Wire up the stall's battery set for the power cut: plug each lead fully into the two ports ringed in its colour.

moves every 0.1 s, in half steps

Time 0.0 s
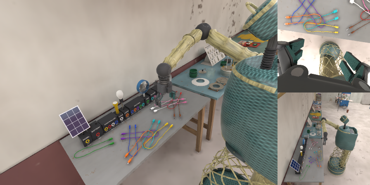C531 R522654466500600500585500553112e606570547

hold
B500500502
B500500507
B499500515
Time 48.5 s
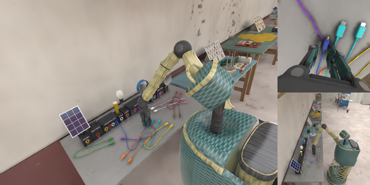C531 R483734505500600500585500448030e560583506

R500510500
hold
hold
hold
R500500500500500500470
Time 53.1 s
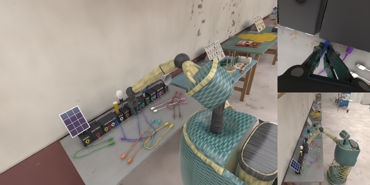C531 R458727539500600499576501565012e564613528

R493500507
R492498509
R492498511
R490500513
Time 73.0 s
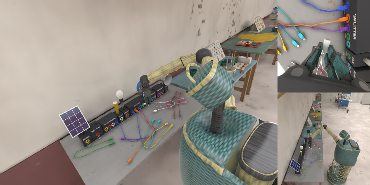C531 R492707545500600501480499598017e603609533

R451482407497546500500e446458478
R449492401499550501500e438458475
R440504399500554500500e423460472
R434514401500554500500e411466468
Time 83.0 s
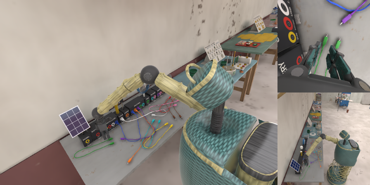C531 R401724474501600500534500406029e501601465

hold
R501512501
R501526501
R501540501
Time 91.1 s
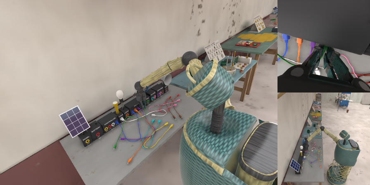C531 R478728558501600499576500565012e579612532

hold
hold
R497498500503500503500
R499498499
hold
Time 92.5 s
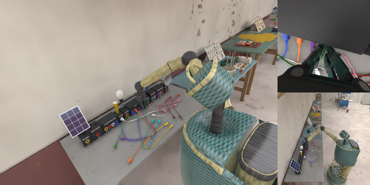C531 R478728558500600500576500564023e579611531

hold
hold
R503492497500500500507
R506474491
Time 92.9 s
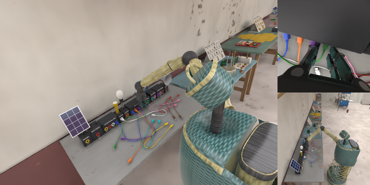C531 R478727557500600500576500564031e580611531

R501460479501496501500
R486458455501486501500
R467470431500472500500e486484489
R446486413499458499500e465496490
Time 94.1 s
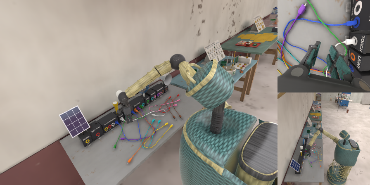C531 R445719505500600500465500594031e555610523

R440500413499428501500e441524483
R439500411499428501500e436522479
R436502406500428500500e429526475
R433504403500432500500e425526468
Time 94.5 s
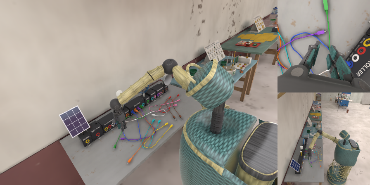C531 R432719484500600500421500562031e540616518

R433510403500438500500e423528464
R436516406500446500500e423532461
R443522418499458501500e433530462
R459522442499474501500e452524472
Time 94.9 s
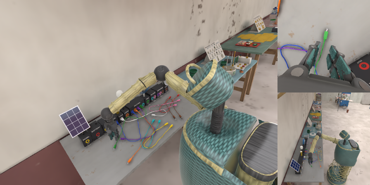C531 R418723465500600500404500529031e524622510

R477516466499488501500
R491506486
hold
hold
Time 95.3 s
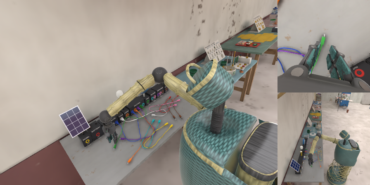C531 R416724462500600500403500526031e520624507

R501500501500500500500
R503504500
R506518497500498500500
R508532494
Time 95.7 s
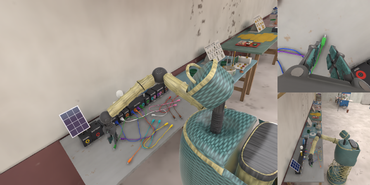C531 R417727462500600500403500525031e520625507

R507538496500498500500
R506538497500498500500e494520503
R503534497e494522503
R501524499e496514501
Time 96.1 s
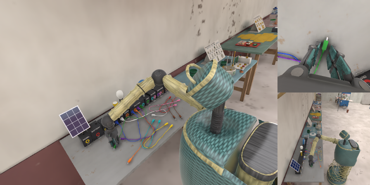C531 R418735461500600500403500524031e518629508

R500512500e497506500
Re497504500
hold
hold
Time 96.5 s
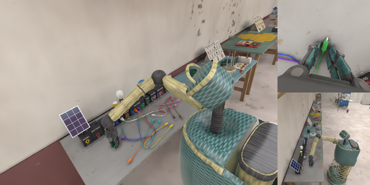C531 R418736461500600500403500524031e518630508

R500500500500498500469
hold
hold
hold
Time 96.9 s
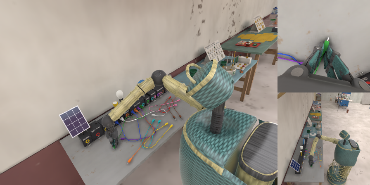C531 R418736461500600500403500523012e518630508

R501498499
R501490499
R500478500
R500466500
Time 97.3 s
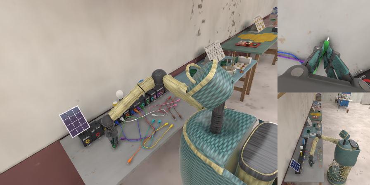C531 R418733461500600500403500523012e519628508

R500458500
R500470500e506488500
R500488500e501500501
Re500500500
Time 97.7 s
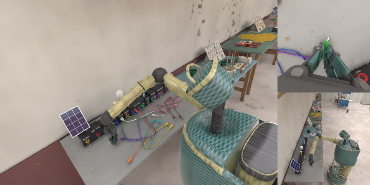C531 R418728461500600500403500523012e520625508

hold
hold
hold
hold
R501502499
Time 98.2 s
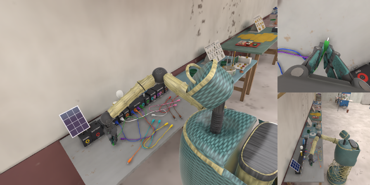C531 R418728461500600500403500523012e520625508

hold
R500500500
hold
hold
R511484508500506500500
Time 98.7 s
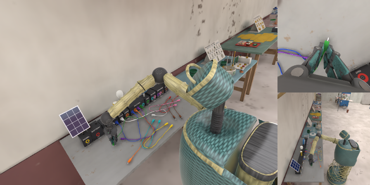C531 R418728461500600500403500523012e520625508

R526464520500512500500e531478517
R544440535500518500500e554460525
R558424546500526500500e571446528
R567418555501536499500e585440528
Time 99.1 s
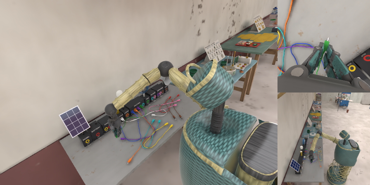C531 R429714470499600500408499540012e531616513

R575420560501542499500e592440526
R584430566499546499500e601442526
R592444569499550499500e606448526
R598460572500554497500e608458525
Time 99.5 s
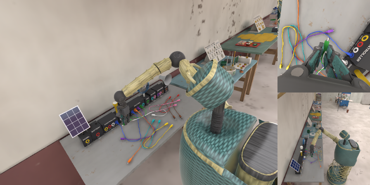C531 R448700485499600500428499569012e553604519

R601474574500558497500e609466521
R604486574501560499500e610472519
R604494574501560499500e608478516
R602500576500562500500e606482512
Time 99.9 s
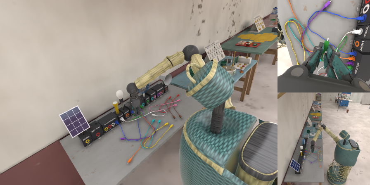C531 R470697501499600500466500594012e578598524

R602504576499564499500e606488509
R602510576500562497500e600496507
R599514579501560499500e598500504
R595522583501560499500e593506502
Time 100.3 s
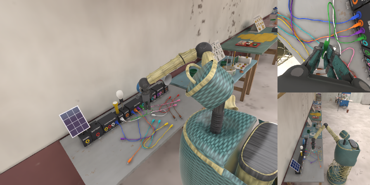C531 R492700519499600500513500599012e601597526

R591528582501558499500e583512504
R584536583501556499500e574518505
R574540584501552499500e559520505
R554546587501544499500e534524508
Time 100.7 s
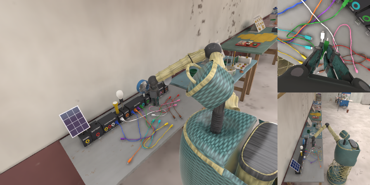C531 R509708537500600500551500586012e618601527

R530550592501540499500e509526514
R501554596501538499500e477528520
R478556596501534499500e452530523
R461554591503526500500e435532523
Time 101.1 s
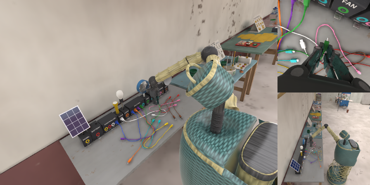C531 R510718556501600499570500571012e615608531

R451548581501518501500e431534522
R458536560501508501500e442528516
R472522537e465520510
R486508517
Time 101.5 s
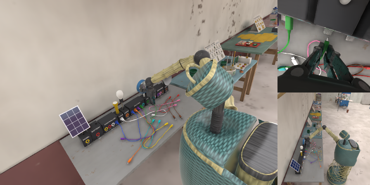C531 R502727570500600499576500565012e603614535

R493500504503500500500
hold
R497500497500500500500
hold
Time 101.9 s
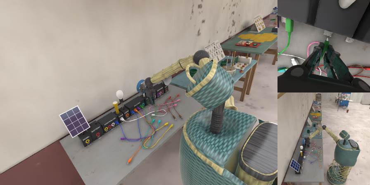C531 R501727570500600500576500565012e602614535

R500500500
R496498504
R492500506
R490500507
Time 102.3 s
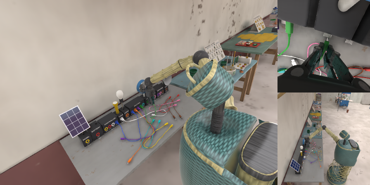C531 R500728571500600500576500565012e601614535

R490500507
R492498506
R493498507
R493498507
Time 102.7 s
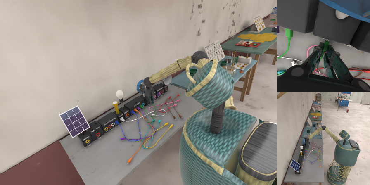C531 R498727573500600500576500565012e599615535

R493500507
R492498506
R492498506
R490498510
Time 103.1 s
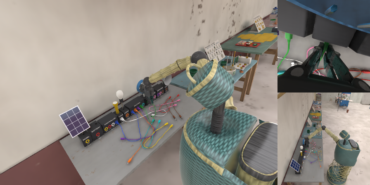C531 R497727574501600499577500564012e597616535

R489498511
R487498513
R486500514
R487498513
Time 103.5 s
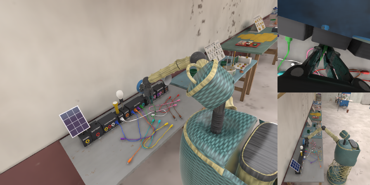C531 R497727575501600499576500565012e596616536

R485498516
R483498520e496510504
R497500500501500501500e504496499
hold
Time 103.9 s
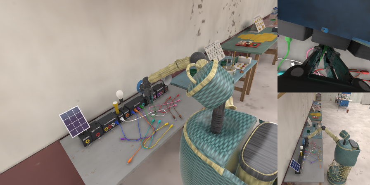C531 R497728575502600499576500565012e595616536

hold
hold
R494500500
R496500501
R497498500501500504500
